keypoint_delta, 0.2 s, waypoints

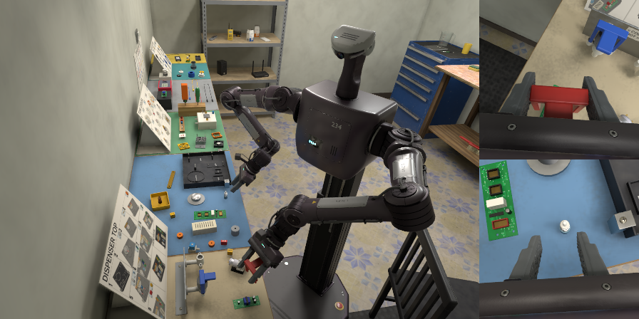R 9 954 1125, -58 81 0, 1 0 100, 40. L 57 860 599, -57 74 -34, -52 0 86, 54. Base. Camera 1037, 2 58 82, 100 -4 0

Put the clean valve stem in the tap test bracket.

R482525506494496502497496502 L500500500505500492495500509 B500500500
